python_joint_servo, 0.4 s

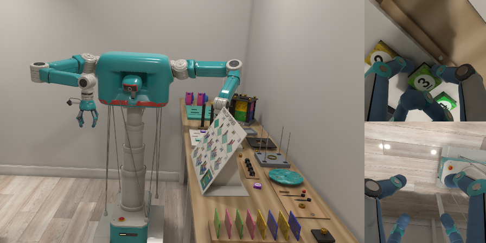R joints 71 55 -69 114 -96 87 111, 410 -196 127, 0 0 -100, -78 62 0, 67, tips 0 -40 123, 41 0 123, 0 40 123, -40 0 123. L joints 53 93 -80 109 -92 59 29, 354 484 37, -1 0 -100, 100 0 -1, 29, tips 0 20 123, 28 0 123, 0 -23 125, 18 0 79. Torso joints 470. Base. Camera 2081 199 665, -96 5 -29, 3 100 6
right.servo_j([1.245, 0.960, -1.201, 1.990, -1.672, 1.525, 1.945])
right.gripper.move(0.067)
right.move_thumb(0.000, -0.040, 0.123)
right.move_index(0.041, 0.000, 0.123)
right.move_middle(0.000, 0.040, 0.123)
right.move_ring(-0.040, 0.000, 0.123)
left.servo_j([0.917, 1.619, -1.392, 1.908, -1.607, 1.023, 0.507])
left.gripper.move(0.029)
left.move_thumb(0.000, 0.020, 0.123)
left.move_index(0.028, 0.000, 0.123)
left.move_middle(0.000, -0.023, 0.125)
left.move_ring(0.018, 0.000, 0.079)
torso.move(0.470)
base.move(0.000, 0.000, 0.000)

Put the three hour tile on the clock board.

right.servo_j([1.246, 0.959, -1.202, 1.988, -1.673, 1.526, 1.945])
right.move_index(0.040, 0.000, 0.123)
left.servo_j([0.912, 1.611, -1.394, 1.899, -1.610, 1.018, 0.502])
left.gripper.move(0.013)
left.move_thumb(0.000, 0.015, 0.123)
left.move_index(0.027, 0.000, 0.123)
left.move_middle(0.000, -0.019, 0.125)
